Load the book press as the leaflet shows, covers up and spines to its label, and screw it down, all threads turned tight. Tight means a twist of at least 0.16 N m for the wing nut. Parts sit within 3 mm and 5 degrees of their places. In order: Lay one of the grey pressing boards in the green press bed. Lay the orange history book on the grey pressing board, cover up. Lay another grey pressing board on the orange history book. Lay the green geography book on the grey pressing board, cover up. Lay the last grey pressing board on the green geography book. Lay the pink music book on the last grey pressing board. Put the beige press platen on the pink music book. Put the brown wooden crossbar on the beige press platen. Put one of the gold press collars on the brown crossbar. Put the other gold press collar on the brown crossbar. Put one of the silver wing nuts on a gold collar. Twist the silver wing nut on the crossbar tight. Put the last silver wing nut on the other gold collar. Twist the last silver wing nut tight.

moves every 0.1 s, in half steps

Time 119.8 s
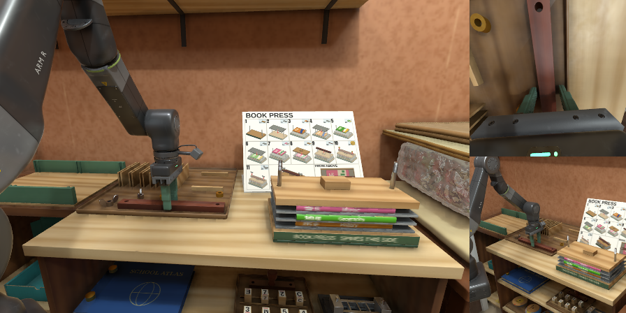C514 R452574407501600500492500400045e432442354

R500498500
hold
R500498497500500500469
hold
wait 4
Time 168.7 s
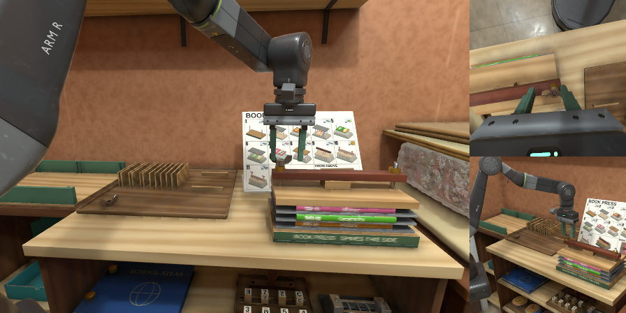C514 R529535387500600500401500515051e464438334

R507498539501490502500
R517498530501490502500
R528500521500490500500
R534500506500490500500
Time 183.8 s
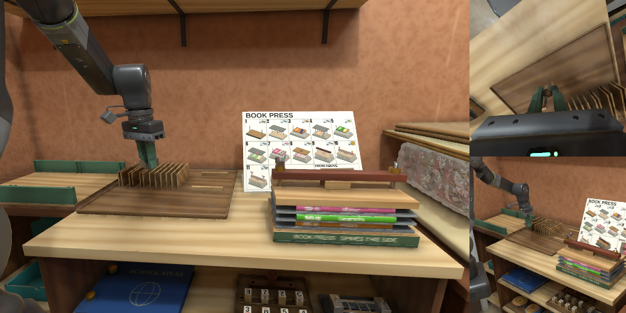C514 R442546410505600507412501548019e425431334

R622470489496518498500
R620472487494518500500
R620472487496518498500
R622474486497518500500
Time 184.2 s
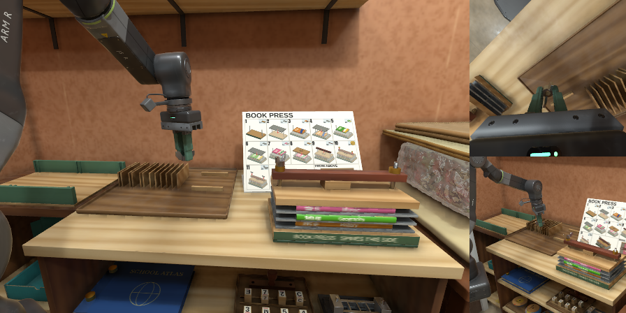C514 R468540407505600503420503560019e434431333

R622474486497518500500
R622474486497518500500
R622474486499518498500
R622474483499518498500
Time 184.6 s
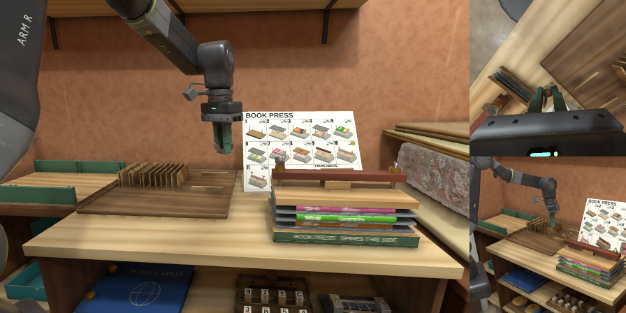C514 R495534404505600501429503570019e445433335

R621474482499516498500
R619476483499516498500
R619476483499516498500
R619476483500516497500
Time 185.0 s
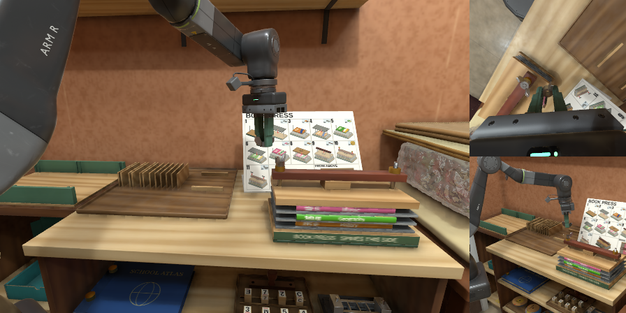C514 R521529400505600499438504578019e457437337

R619476480502516499500
R618476479502516499500
R620478477502516499500
R618478479503516497500
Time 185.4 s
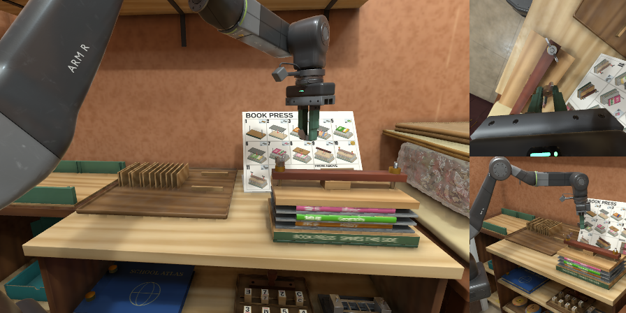C514 R548524395505600500448503585019e471444340

R620480477503516497500
R618482476503516495500
R620490475503516495500
R617494472506516495500
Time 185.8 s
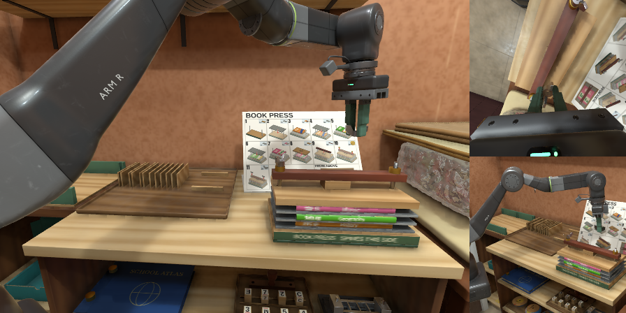C514 R571521391507600501457502590019e488456342

R612508471506516495500
R599520474505514493500
R567534483503510495500
R533540490503506495500
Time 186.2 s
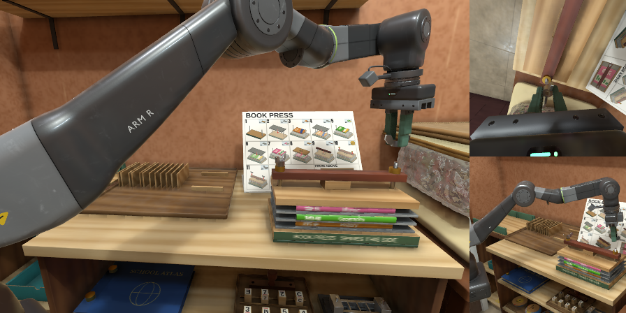C514 R593527385511599504467500595019e502471343

R512538495
R499534498
R497520500
R497504500
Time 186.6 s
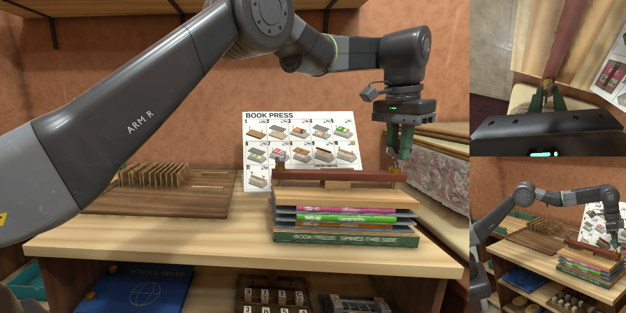C514 R594533385512599504468500595019e503472343

hold
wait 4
R493496501
hold
hold
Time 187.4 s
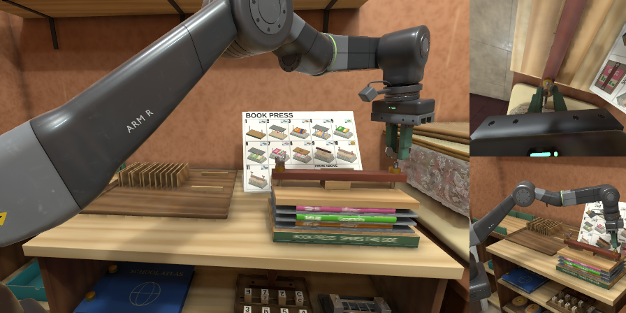C514 R594533385512599504468500595019e502471343

hold
R497502500
R497506500
R497508500
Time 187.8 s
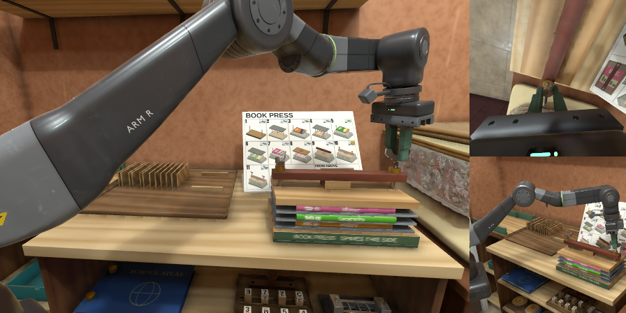C514 R594534385512599504468500595019e502471343

R497506500
R497508500
R497510500
R496512498
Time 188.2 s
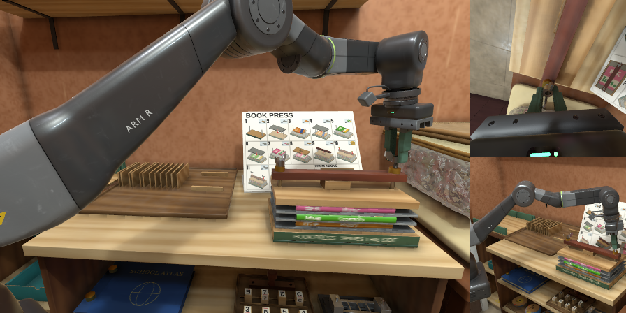C514 R594535385513599505468500595019e502471343

R497514500
hold
R497516500
hold
hold
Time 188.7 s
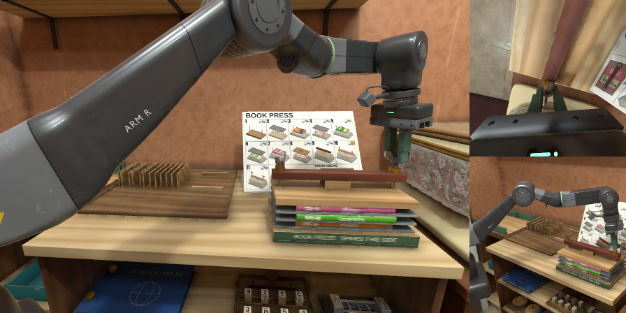C514 R594535385513599505468500595019e502471343

R496502498
R496492498
R497492500
hold
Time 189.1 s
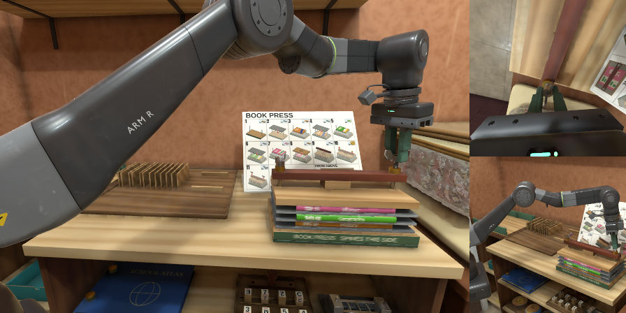C514 R594535385512599504468500595019e503472343

R497498500
R497500500
R497506500
R497510500
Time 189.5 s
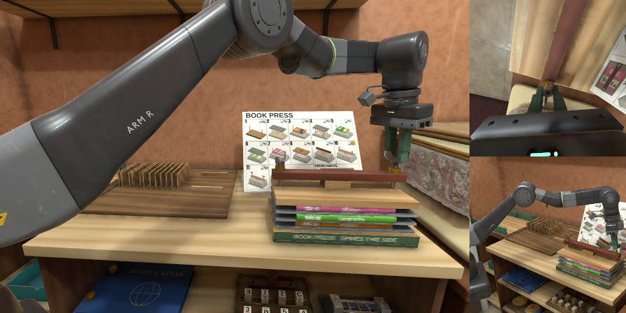C514 R594535385513599504468500595019e503472343

R497512500
R497514500
hold
hold
R497502500
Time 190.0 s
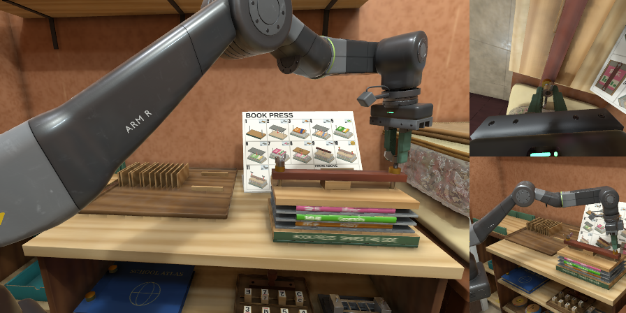C514 R594535385513599504468500595019e502472343

R497492500
R497492497
R496492493
R495496494
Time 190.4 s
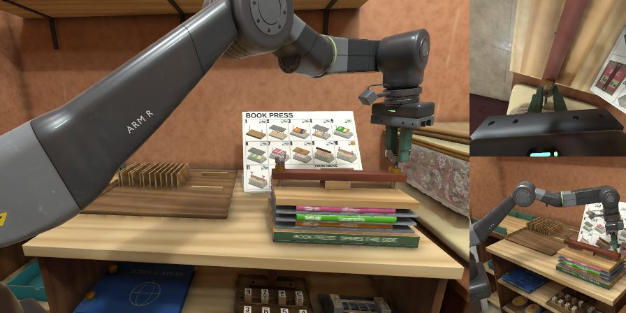C514 R594535384512599504468500595019e503471343

R496502498
R497508500
R497510500
R497512500
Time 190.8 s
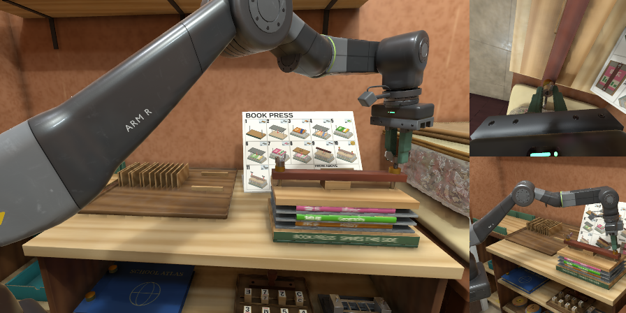C514 R594535384513599505468500595019e502471343

R497514500
hold
hold
R497502500
R497492500
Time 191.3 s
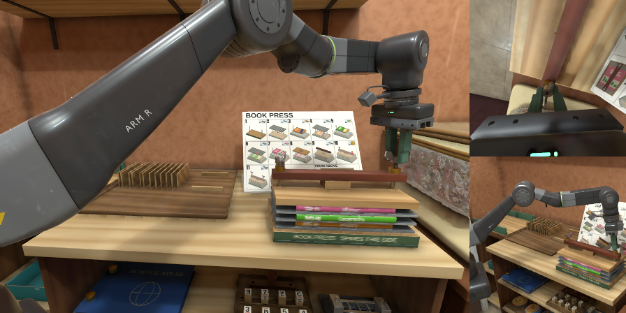C514 R594535384512599504468500595019e502471343

R496492501
R493494501
hold
R496500498
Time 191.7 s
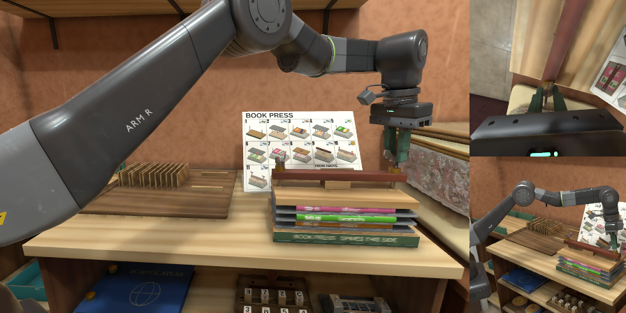C514 R593535385512599504468500595019e502471343

R497506500
R497510500
R497512500
R497514500
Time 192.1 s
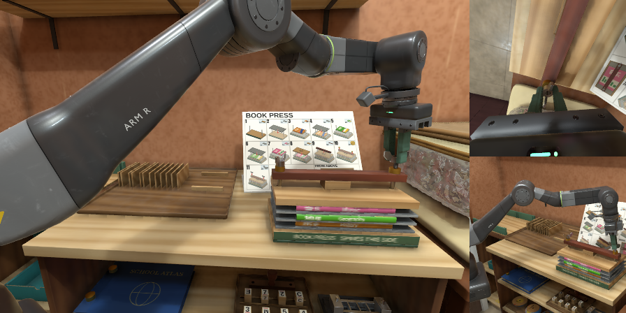C514 R593535385513599505468500595019e502470343

hold
R497516500
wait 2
R497502500
R497492500
R502492499
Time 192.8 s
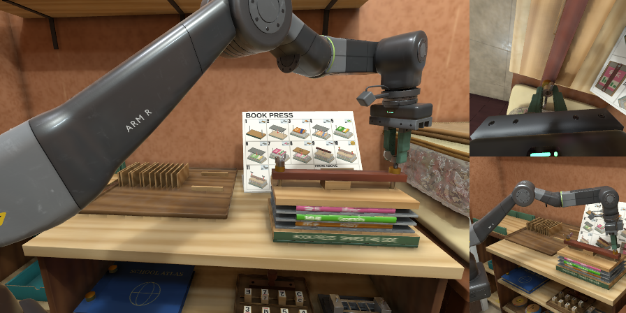C514 R593535385513599504468500595019e502471343

R503492497
R502498499
R499502498
R497506500
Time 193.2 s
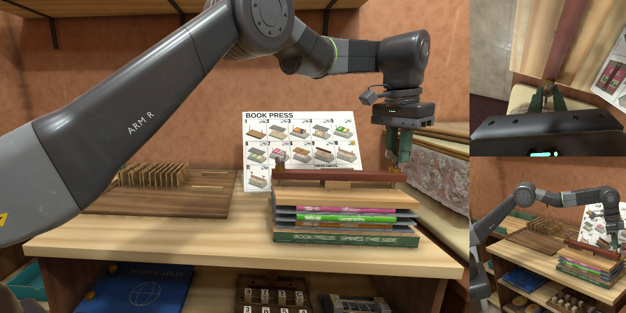C514 R594535385512599504468500595019e503472343

R497508500
R497510500
R497508500
hold
